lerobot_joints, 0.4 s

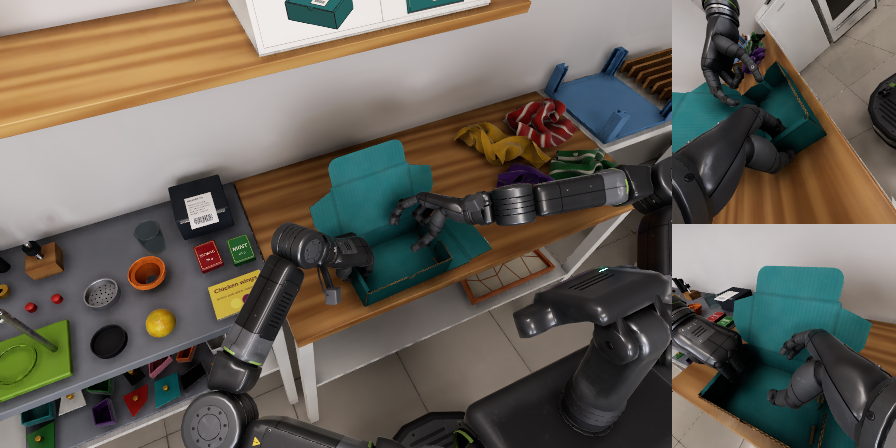R joints 127 39 -97 119 70 -45 101, 504 24 99, -3 64 -77, 99 11 6, 59, tips 15 10 125, 23 84 125, 6 84 125, -10 40 66, -21 39 60. L joints 96 53 -63 105 112 -76 -37, 486 149 32, 6 -7 -100, -2 100 -7, 5, tips 15 -35 124, 24 -55 125, 7 -56 125, -10 -42 55, -22 -42 51. Torso joints 132. Base. Camera 96 376 833, 54 -25 -81, -40 -92 1
{"right_j1.pos": 126.8, "right_j2.pos": 39.5, "right_j3.pos": -96.8, "right_j4.pos": 119.0, "right_j5.pos": 70.1, "right_j6.pos": -45.5, "right_j7.pos": 101.4, "right_grip.pos": 62, "right_thumb_x.pos": 14.9, "right_thumb_y.pos": 9.9, "right_thumb_z.pos": 124.6, "right_index_x.pos": 23.3, "right_index_y.pos": 83.7, "right_index_z.pos": 125.3, "right_middle_x.pos": 6.1, "right_middle_y.pos": 84.2, "right_middle_z.pos": 125.4, "right_ring_x.pos": -10.0, "right_ring_y.pos": 40.2, "right_ring_z.pos": 66.3, "right_little_x.pos": -21.3, "right_little_y.pos": 39.1, "right_little_z.pos": 59.8, "left_j1.pos": 95.7, "left_j2.pos": 52.7, "left_j3.pos": -63.0, "left_j4.pos": 104.8, "left_j5.pos": 112.0, "left_j6.pos": -75.9, "left_j7.pos": -37.5, "left_grip.pos": 6, "left_thumb_x.pos": 15.0, "left_thumb_y.pos": -35.0, "left_thumb_z.pos": 124.2, "left_index_x.pos": 23.6, "left_index_y.pos": -55.0, "left_index_z.pos": 125.1, "left_middle_x.pos": 6.7, "left_middle_y.pos": -55.6, "left_middle_z.pos": 124.6, "left_ring_x.pos": -10.3, "left_ring_y.pos": -42.2, "left_ring_z.pos": 55.1, "left_little_x.pos": -21.9, "left_little_y.pos": -41.5, "left_little_z.pos": 51.1, "t1.pos": 132.2, "forward.pos": 0.0, "left.pos": 0.0, "turn_left.pos": 0.0}

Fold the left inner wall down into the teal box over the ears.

{"right_j1.pos": 126.8, "right_j2.pos": 39.3, "right_j3.pos": -96.8, "right_j4.pos": 118.6, "right_j5.pos": 70.5, "right_j6.pos": -45.4, "right_j7.pos": 101.0, "right_grip.pos": 62, "right_thumb_x.pos": 15.0, "right_thumb_y.pos": 10.1, "right_thumb_z.pos": 124.6, "right_index_x.pos": 23.3, "right_index_y.pos": 83.4, "right_index_z.pos": 125.3, "right_middle_x.pos": 6.1, "right_middle_y.pos": 83.8, "right_middle_z.pos": 125.4, "right_ring_x.pos": -10.2, "right_ring_y.pos": 40.3, "right_ring_z.pos": 65.8, "right_little_x.pos": -21.5, "right_little_y.pos": 39.1, "right_little_z.pos": 59.6, "left_j1.pos": 94.9, "left_j2.pos": 51.8, "left_j3.pos": -64.9, "left_j4.pos": 105.0, "left_j5.pos": 109.2, "left_j6.pos": -76.2, "left_j7.pos": -36.8, "left_grip.pos": 0, "left_thumb_x.pos": 15.8, "left_thumb_y.pos": -42.3, "left_thumb_z.pos": 122.1, "left_index_x.pos": 22.6, "left_index_y.pos": -50.2, "left_index_z.pos": 123.3, "left_middle_x.pos": 6.4, "left_middle_y.pos": -52.7, "left_middle_z.pos": 123.7, "left_ring_x.pos": -10.1, "left_ring_y.pos": -43.4, "left_ring_z.pos": 55.5, "left_little_x.pos": -21.4, "left_little_y.pos": -41.5, "left_little_z.pos": 51.2, "t1.pos": 131.1, "forward.pos": 0.1, "left.pos": 0.0, "turn_left.pos": 0.0}
